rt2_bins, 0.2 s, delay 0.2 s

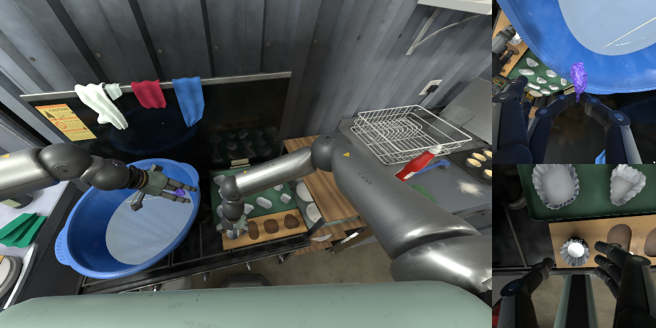R 372 48 788, 2 7 -100, 17 -98 -6, 64, tips 0 -42 145, 23 40 147, 0 40 147, -23 40 146. L 471 253 995, 41 -28 -87, 57 82 1, 0, tips 0 16 145, 23 -77 145, 0 0 147, -23 -77 145. Base. Head -2 50. Camera 131 -1 1517, 64 -2 -77, -3 -100 0

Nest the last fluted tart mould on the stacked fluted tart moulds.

0 128 128 128 127 128 128 180 128 134 128 128 123 128 128 122 128 128 123 128 128 128 128 128 128 128 255 128 128 128 128 128 128 128 128 128 128 128 128 128 128 128 128 128
